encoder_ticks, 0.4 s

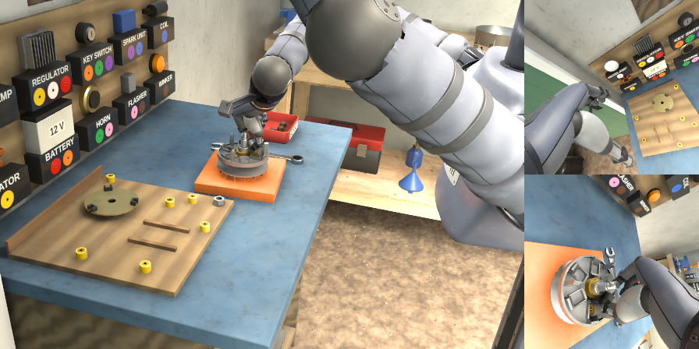R joints 113 26 -117 107 80 -101 113, 500 -187 80, -22 -22 -95, 72 -70 0, 3, tips 15 33 124, 16 58 125, 6 44 72, -10 40 63, -21 39 57. L joints 125 20 -75 65 -100 104 -132, 579 119 443, 0 0 -100, -100 -9 0, 96, tips 15 12 123, 21 -106 124, 4 -106 125, -13 -107 122, -28 -104 102. Torso joints 603. Base. Camera 331 877 570, 12 -88 -46, -98 -17 6
3332,2348,722,3267,2963,895,3336,3,15,33,124,16,58,125,6,44,72,-10,40,63,-21,39,57,3472,2280,1189,2792,916,3232,542,96,15,12,123,21,-106,124,4,-106,125,-13,-107,122,-28,-104,102,603,0,0,2048

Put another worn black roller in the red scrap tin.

3348,2356,732,3268,2974,883,3322,0,16,36,123,17,52,123,6,44,67,-10,41,60,-21,40,54,3473,2280,1190,2792,916,3233,543,96,15,12,123,21,-106,124,4,-106,125,-13,-107,122,-28,-104,102,603,0,0,2048
